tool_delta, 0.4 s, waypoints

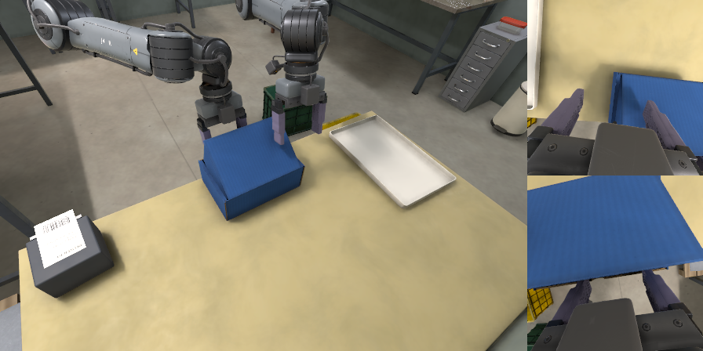R -70 468 493, 13 97 -21, -85 0 -52, 80. L 98 412 484, 8 96 -28, -88 -6 -46, 94. Base. Camera 555, 3 76 65, 100 -4 0

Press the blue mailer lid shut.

R498500503500499500501 L474499498508499497500 B500500500
